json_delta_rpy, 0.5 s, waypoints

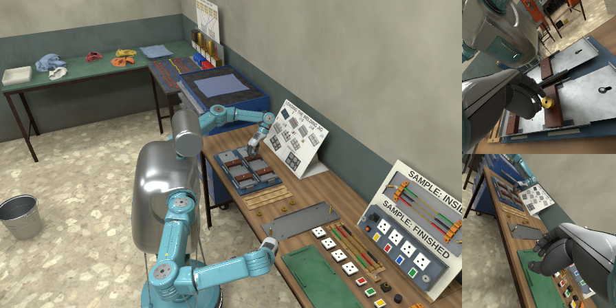R 391 -438 191, 15 21 -96, 55 79 26, 22, tips 15 29 124, 22 65 125, 4 65 125. L 502 367 67, 0 -2 -100, 81 58 -1, 0, tips 8 -48 118, 24 -64 125, 6 -62 124. Base. Camera 173 -1203 1198, 10 81 -57, 99 -15 -4

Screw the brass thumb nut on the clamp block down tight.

{"right": {"position": {"x": 0.2, "y": 1.1, "z": 0.5}, "rotation": {"roll": -0.1, "pitch": 0.0, "yaw": 0.0}, "thumb": {"thumb_x": -0.2, "thumb_y": 0.1, "thumb_z": 0.0}, "index": {"index_x": 0.0, "index_y": 0.1, "index_z": 0.0}, "middle": {"middle_x": 0.0, "middle_y": 0.2, "middle_z": 0.1}}, "left": {"position": {"x": -2.6, "y": 7.8, "z": -1.0}, "rotation": {"roll": 1.3, "pitch": 0.1, "yaw": 45.3}, "grip": 0.36, "thumb": {"thumb_x": 8.0, "thumb_y": 26.3, "thumb_z": 7.1}, "index": {"index_x": 0.1, "index_y": -5.8, "index_z": 0.3}, "middle": {"middle_x": -0.1, "middle_y": -8.0, "middle_z": 1.5}}, "base": {"forward": 0.0, "left": 0.1, "turn_left": 0.0}}
